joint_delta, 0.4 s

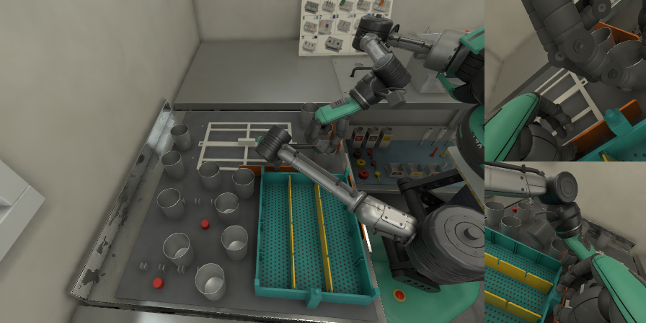R joints 104 40 -81 125 55 -82 92, 490 -3 154, 10 26 -96, 100 -4 9, 13, tips 15 33 124, 24 61 125, 6 61 125, -10 40 66, -21 39 59. L joints 97 18 -83 61 115 -66 -54, 603 -29 67, 0 -5 -100, 1 100 -5, 12, tips 15 -33 124, 24 -60 125, 6 -60 125, -10 -40 66, -21 -39 59. Torso joints 176. Base. Camera 626 462 624, 11 -66 -74, -99 -8 -7

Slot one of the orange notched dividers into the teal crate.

R500500500500500500500501t500500500i500500500m500501500r500500500l500500500 L488499500499494509494499t501500500i500500500m500500500r500500500l500500500 B500500500
